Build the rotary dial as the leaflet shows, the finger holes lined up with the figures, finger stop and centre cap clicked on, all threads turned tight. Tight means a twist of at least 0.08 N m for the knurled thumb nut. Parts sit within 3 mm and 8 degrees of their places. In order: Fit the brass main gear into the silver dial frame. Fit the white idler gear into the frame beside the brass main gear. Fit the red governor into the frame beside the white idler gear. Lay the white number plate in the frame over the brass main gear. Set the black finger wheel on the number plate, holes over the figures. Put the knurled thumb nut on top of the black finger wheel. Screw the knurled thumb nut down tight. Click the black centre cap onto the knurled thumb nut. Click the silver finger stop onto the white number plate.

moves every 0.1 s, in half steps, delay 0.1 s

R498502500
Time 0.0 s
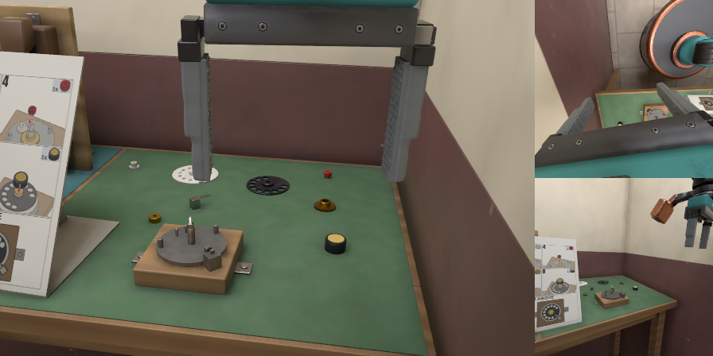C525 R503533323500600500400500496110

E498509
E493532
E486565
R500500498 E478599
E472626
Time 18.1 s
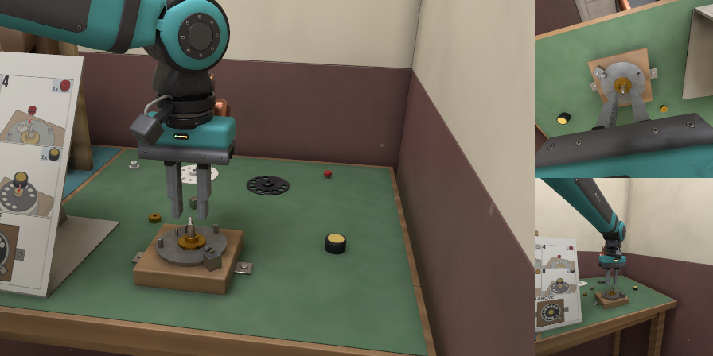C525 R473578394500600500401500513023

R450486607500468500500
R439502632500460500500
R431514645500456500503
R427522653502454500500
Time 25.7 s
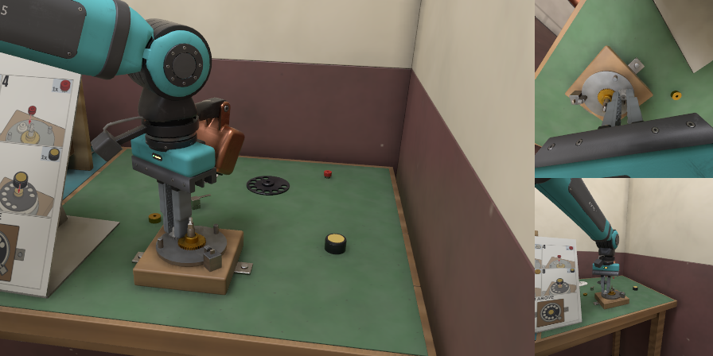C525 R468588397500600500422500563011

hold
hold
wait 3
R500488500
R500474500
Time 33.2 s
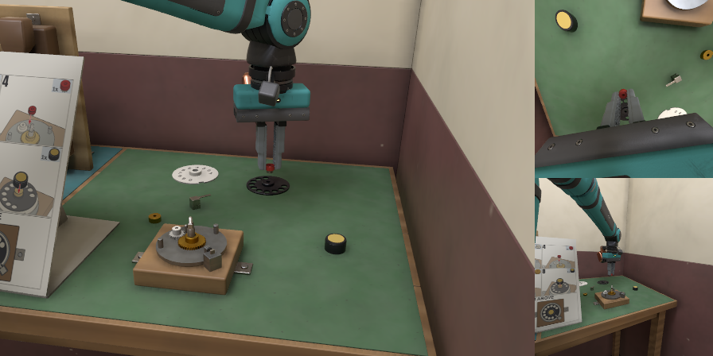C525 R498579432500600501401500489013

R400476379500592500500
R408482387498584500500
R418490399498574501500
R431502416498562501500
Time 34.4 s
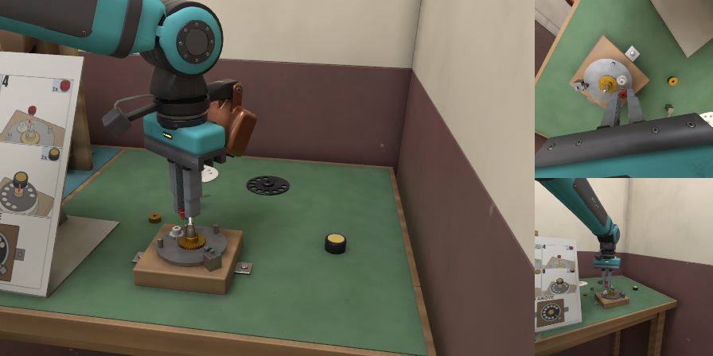C525 R471583400500600500426500568013

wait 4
R501502499
hold
hold
R500502500
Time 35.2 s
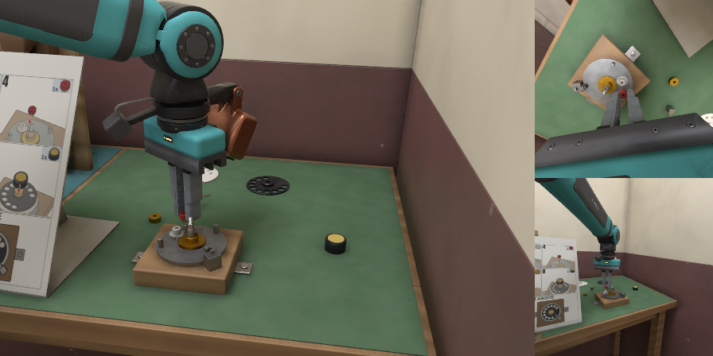C525 R472583400500600500426500568013

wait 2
R500506500
R500510500
R500516500
R499520499
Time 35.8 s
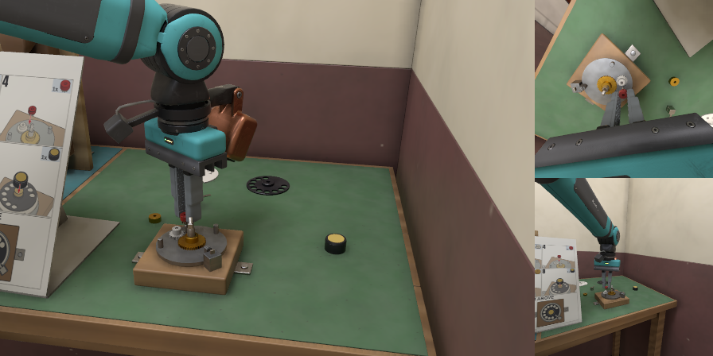C525 R472584401500600500426500568013

R499520499
R499520499
hold
R499510499
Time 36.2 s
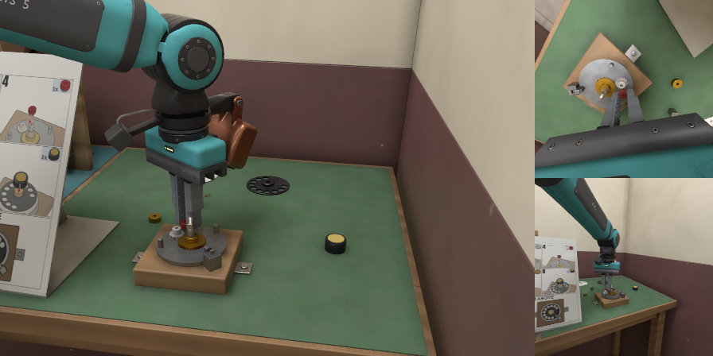C525 R472587401500600500426500568013

hold
hold
hold
R500502497500500500510
R500502497500500500505
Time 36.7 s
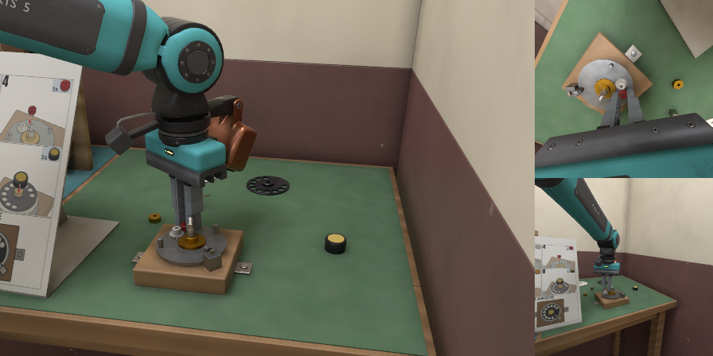C525 R472588401500600500426500568013

hold
R500500500
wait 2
R499488499
R499472499
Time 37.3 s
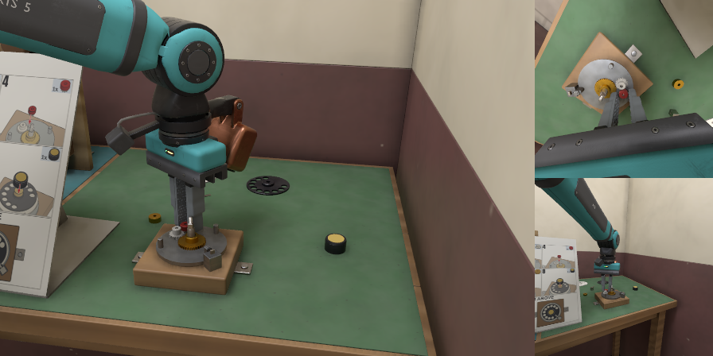C525 R472588401500600500426500568018

R499450499
R498440504
R498442524500502500500
R495456551500506500506
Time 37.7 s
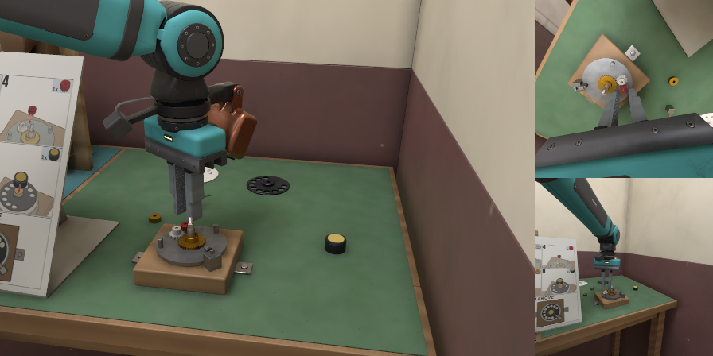C525 R472582401500600500426500568018

R492476592499510501500
R487496627500514503512
R484516654501518501500
R483530664501520501504
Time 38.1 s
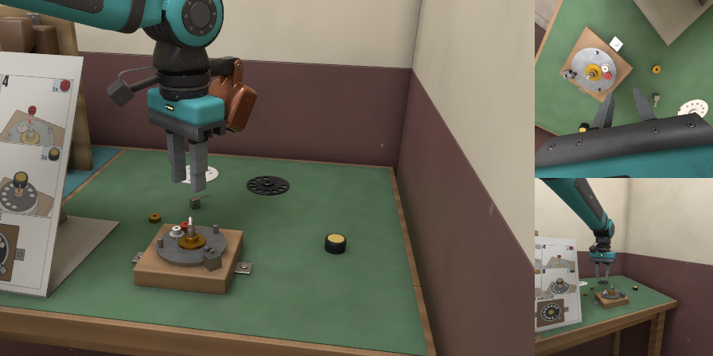C525 R471576412500600500429500571036

R482538667500520500500
R481542668500520500500
R481544665503520500500
R482544657503518500500
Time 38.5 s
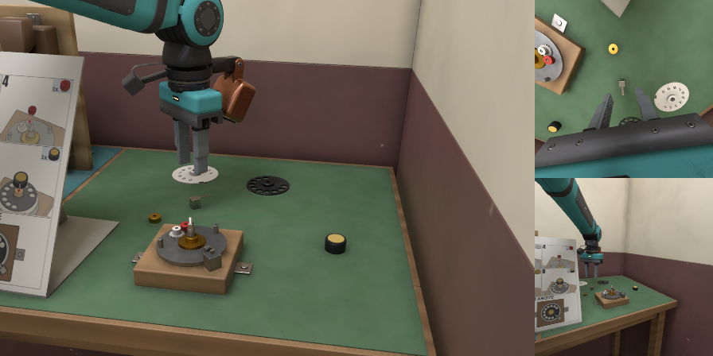C525 R468581439500600499437501578040

R484540636503516500500
R487536614503514500500
R491532576
R494528546
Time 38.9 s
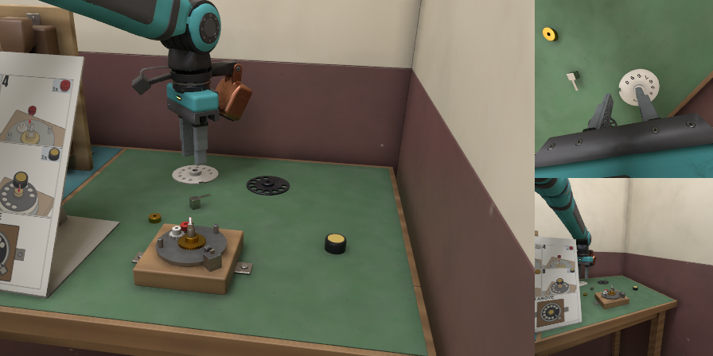C525 R466587462500600499445501583040

R497520519
R497512508
hold
hold
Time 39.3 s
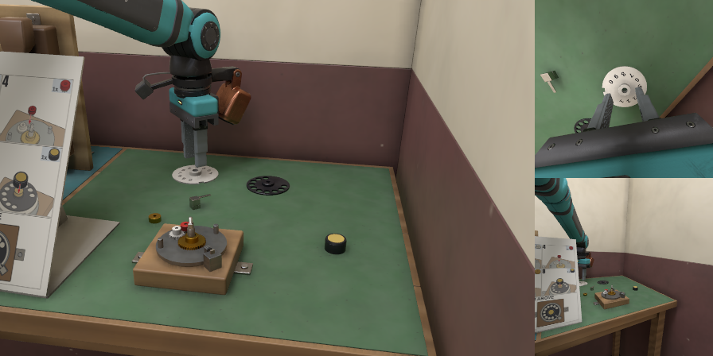C525 R465591468500600500447500585040

hold
R498506499
R498512499
R498524499
R498530499
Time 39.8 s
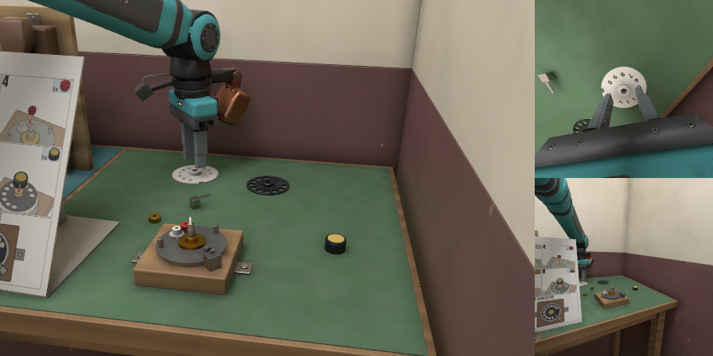C525 R465592468500600500446500584040

R498530499
R498522499
R498514499
hold
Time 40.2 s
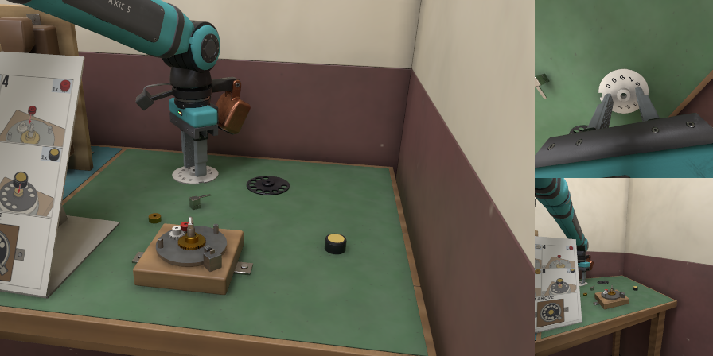C525 R465596468500600500446500584040

hold
hold
R499500497500502500477
hold
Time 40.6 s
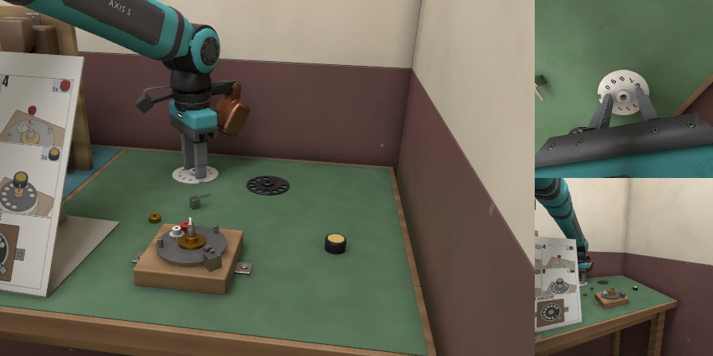C525 R465597468500600500446500584040

hold
R500500500500500500500
hold
R498500499500500500493
R499500497500500500504
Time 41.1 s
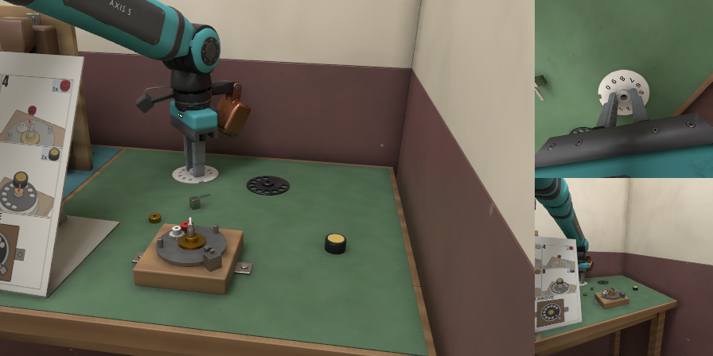C525 R465597468500600500447500585023

hold
hold
hold
R498500499
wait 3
R498486499
R499472497
R501454487500498500500
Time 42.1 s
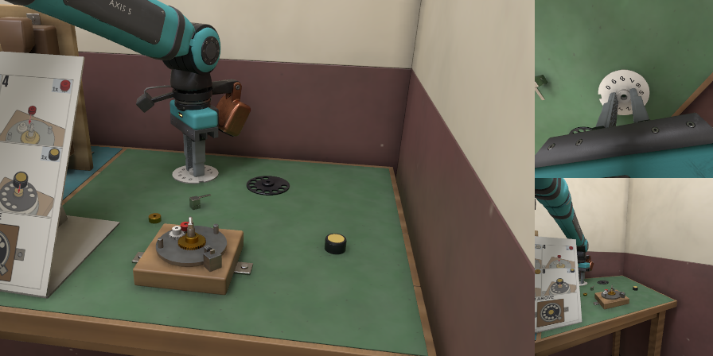C525 R465596468500600500447500585023

R503446469500496500500
R507444432499494502500
R510448395499490502500
R515450362499488502500
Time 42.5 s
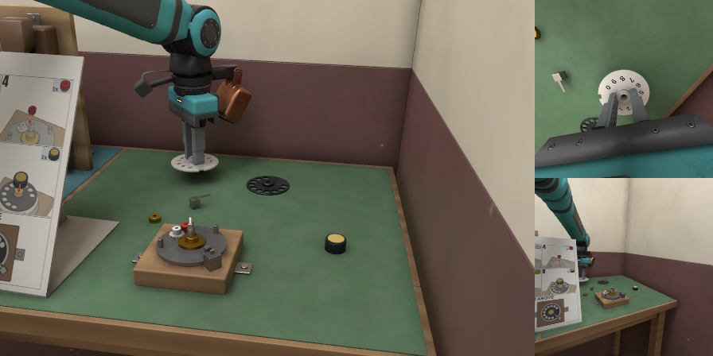C525 R466588462499600500445500584023

R516448345499486502500
R516450336497484501500
R517452332497484500500
R517458330497484500500
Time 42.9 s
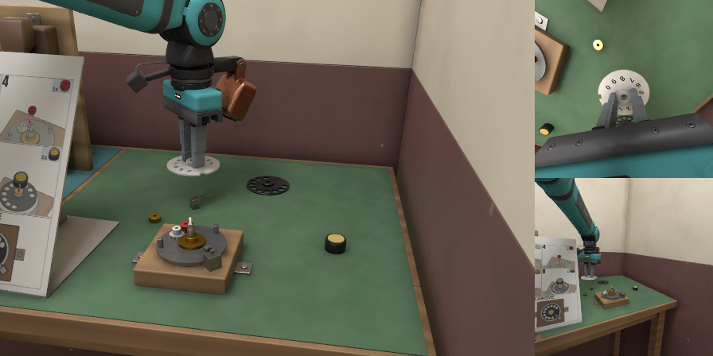C525 R468580438498600500439499579023

R519464331498484499500
R518476333500484497500
R518488338500486497500
R515500358500488497500
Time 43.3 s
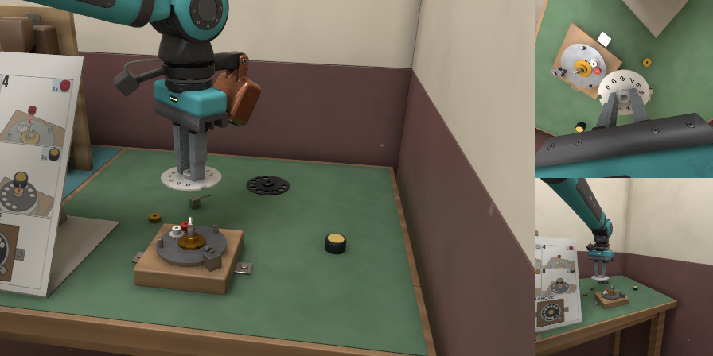C525 R471575412499600500432499574023

R513506384500490497500
R509514419499492499500
R507518450
R503518475
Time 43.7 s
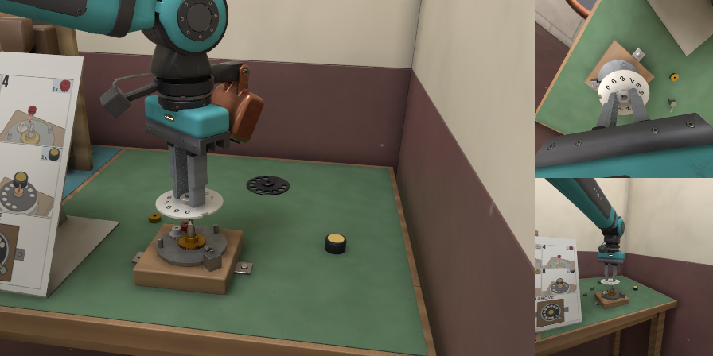C525 R473575395500600500428500570023

hold
hold
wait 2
R500510500
R500520500
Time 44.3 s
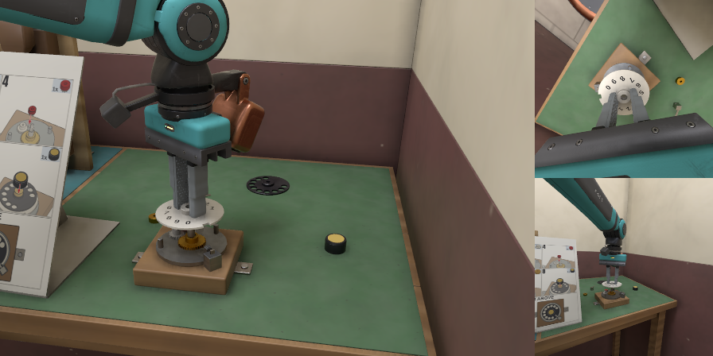C525 R474577393500600500428500569023

R499528499
R499532499
R499530499
R501526499501500499500
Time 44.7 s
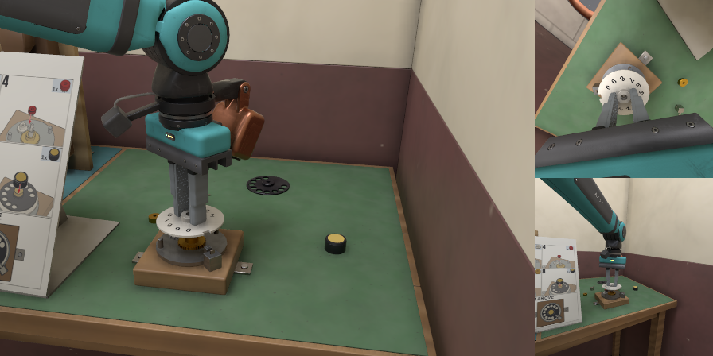C525 R474580393500600500428500569023

R501522499
R499520499
R499516499
hold
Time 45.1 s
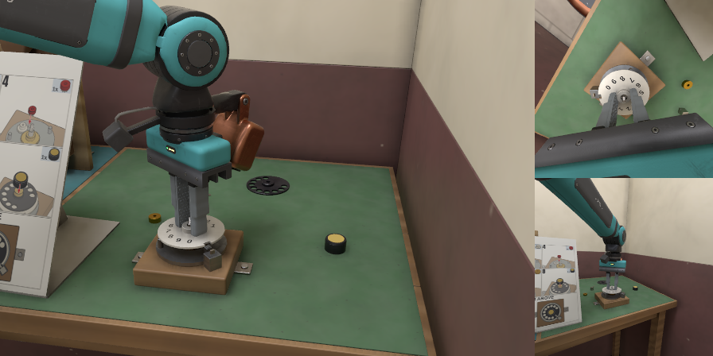C525 R474584393500600500428500569023

hold
hold
R499502499500500500510
R499502499500500500507
hold
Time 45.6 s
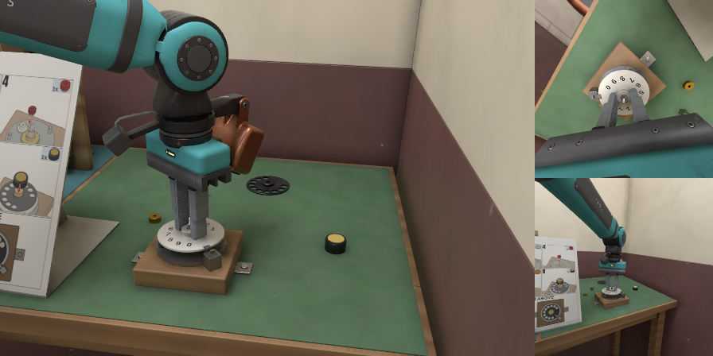C525 R474585393500600500428500569024

hold
hold
hold
R501488499
R500472500
